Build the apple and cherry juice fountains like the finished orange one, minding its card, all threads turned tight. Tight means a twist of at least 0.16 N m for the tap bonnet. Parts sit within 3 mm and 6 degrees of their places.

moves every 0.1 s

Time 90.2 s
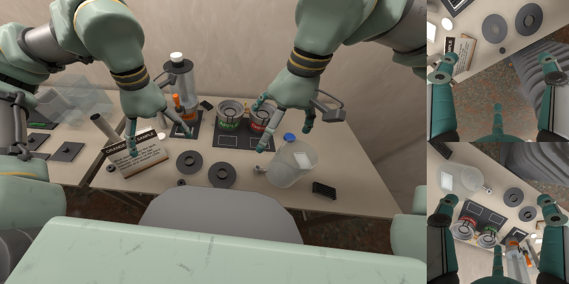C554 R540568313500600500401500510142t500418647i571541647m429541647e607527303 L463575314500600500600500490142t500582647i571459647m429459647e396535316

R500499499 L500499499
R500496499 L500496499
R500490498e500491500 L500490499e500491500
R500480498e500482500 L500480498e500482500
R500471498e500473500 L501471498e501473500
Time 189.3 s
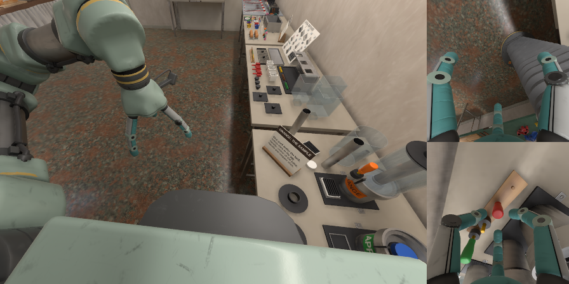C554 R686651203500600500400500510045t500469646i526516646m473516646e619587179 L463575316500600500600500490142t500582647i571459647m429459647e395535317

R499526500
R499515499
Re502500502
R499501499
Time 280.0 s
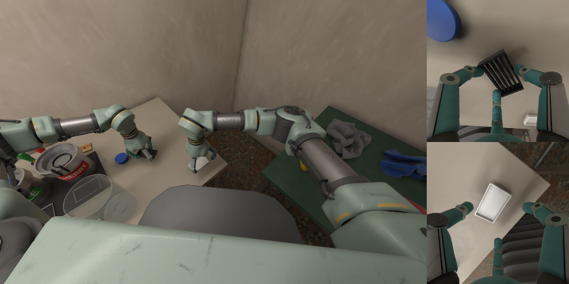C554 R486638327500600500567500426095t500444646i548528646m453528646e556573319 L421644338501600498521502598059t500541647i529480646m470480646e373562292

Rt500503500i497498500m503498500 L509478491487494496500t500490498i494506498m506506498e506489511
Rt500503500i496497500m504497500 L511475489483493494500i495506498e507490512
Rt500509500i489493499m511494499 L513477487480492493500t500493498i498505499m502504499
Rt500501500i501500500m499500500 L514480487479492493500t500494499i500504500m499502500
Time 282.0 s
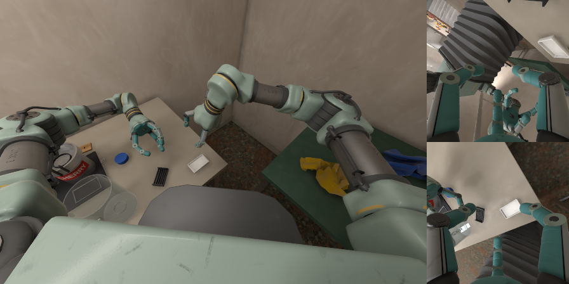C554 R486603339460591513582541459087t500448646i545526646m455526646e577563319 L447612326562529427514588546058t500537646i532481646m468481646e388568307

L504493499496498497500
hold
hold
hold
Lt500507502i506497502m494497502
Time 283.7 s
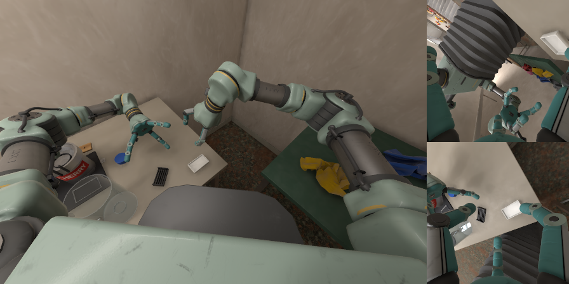C554 R486602339460591513582542460087t500448646i545526646m455526646e577562319 L447611327563526427514588544142t500609627i590448634m409448634e388569308

Li492505506m508504506
Li492505506m508504506
Li492505505m508505505
Li492505505m508505505
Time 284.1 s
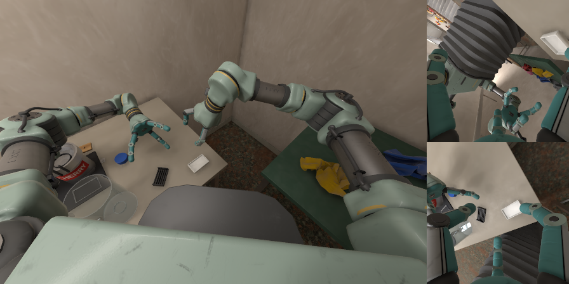C554 R486602339460591513582542460087t500448646i545526646m455526646e577562319 L447611327563526427514588544142t500609627i581453641m419453641e388569308

Li492505505m508505505
Li492505504m508505504
Li491505504m509505504
Li491505504m509505504
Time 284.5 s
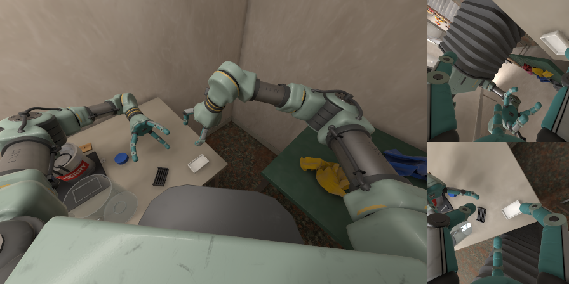C554 R486602339460591513582542460087t500448646i545526646m455526646e577562319 L447611327563526427514588544142t500609627i571459646m429459647e388569308

Li491505503m509505503
Li491505503m509505503
Li491505503m509505503
Li491505502m509505502
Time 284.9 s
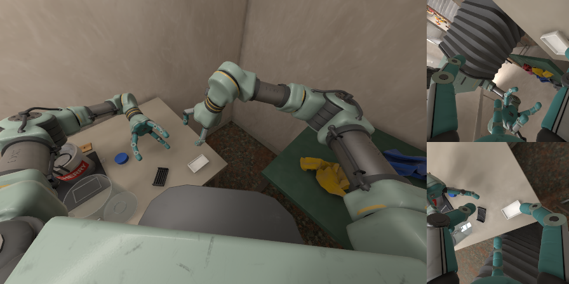C554 R486602339460591513582542460087t500448646i545526646m455526646e577562319 L447611327563526427514588544142t500609627i560465650m439465650e388569308

Li491505502m509505502
L502498498i491505502m509505502
Li491505501m509505501
Li491505501m509505501
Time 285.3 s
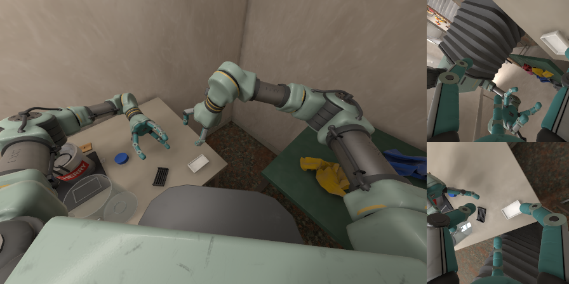C554 R486602339460591513582542460087t500448646i545526646m455526646e577562319 L448611327563526427514588544136t500609627i551471652m449470653e388569308

Li491505501m509505501
Li491505500m509505500
Li491505500m509505500
Li491505500m509505500
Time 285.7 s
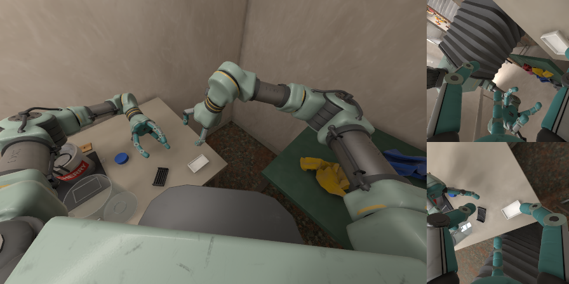C554 R486602339460591513582542460087t500448646i545526646m455526646e577562319 L448611327563526427515588544117t500609627i539478653m461477653e388569308

Lt500495505i503498499m496498499
Lt500490509i503498499m496498499
Lt500490509m496498499
Lt500489508i503498499m497498499
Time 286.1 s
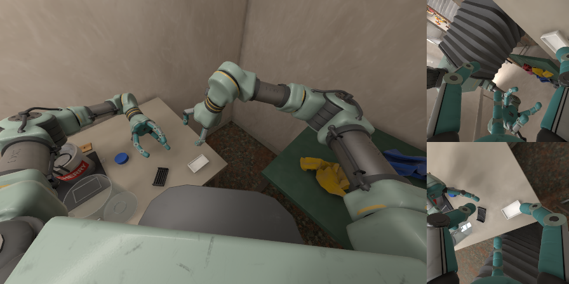C554 R486602339460591513582542460087t500448646i545526646m455526646e577562319 L448611327563526427514588544113t500601635i539477652m460477652e388569308

Lt500489507i503498499m497498499
Lt500488506i503498498m497498498
Lt500488506i503498499m497498499
Lt500488505i503498498m497498498
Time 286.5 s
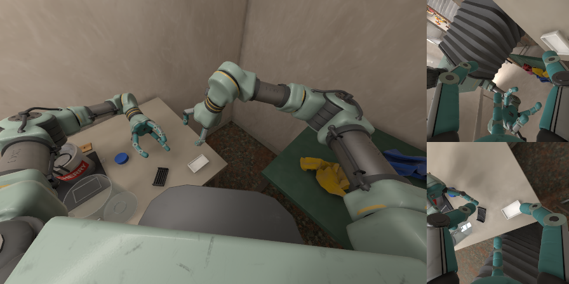C554 R486602339460591513582542460087t500448646i545526646m455526646e577562319 L448611327563526427514588544108t500586644i542475651m457475651e388569308

Lt500488504i504498498m497498498
Lt500487504i504498498m497498498
Lt500487504i505497499m495498499
Lt500487503i506497499m494497499
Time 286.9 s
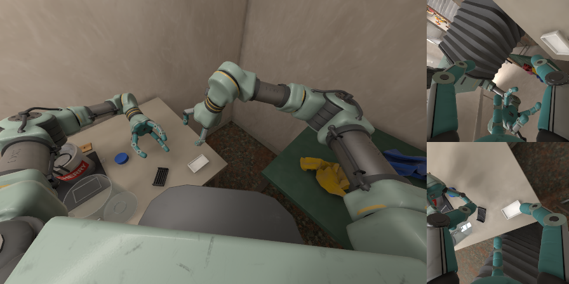C554 R486602339460591513582542460087t500448646i545526646m455526646e577562319 L448611327563526427514588544103t500570649i547473649m453473649e388569308

Lt500487503i506497499m494497499
Lt500486501i506497498m495497498
R501498499 Lt500486501m496497498
R499491500502498502500 L501501495504504502500t500486500i503498499
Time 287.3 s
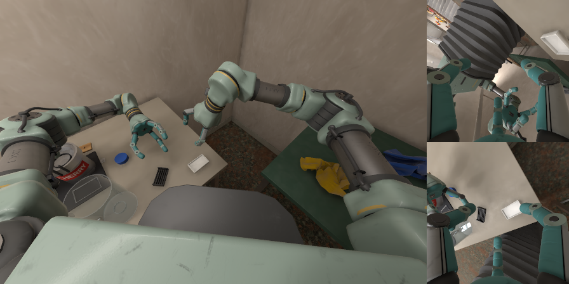C554 R486602339460591513582542460087t500448646i545526646m455526646e577562319 L448611327563526427514588544101t500553652i553469647m447469647e388569308

R495482503505495505500 L501505491509509503500t500486500
R491470505508492508500 L500508488514514505500t500486499m499500500
R488460506511489511500 L499509486516517505500t500487498
R487453506513488512500 L498510487516517505500t500490498
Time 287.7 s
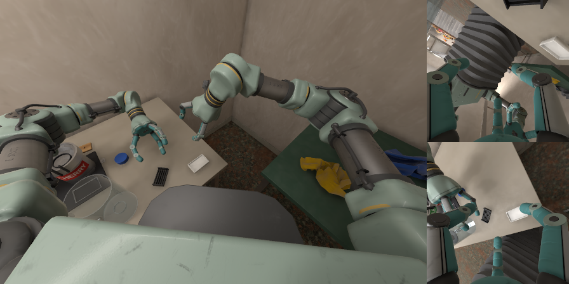C554 R483594341452586516581551470087t500448646i545526646m455526646e578560319 L447614323551539423517583553092t500535651i555468647m445468646e388566308

R486450506514487513500 L497510487516518504500t500493498
R487449504514487513500 L497510489516518503500t500494497
R488449503514488512500 L497510489516518502500t500495497
R490455501513490511500 L497510491515518501500
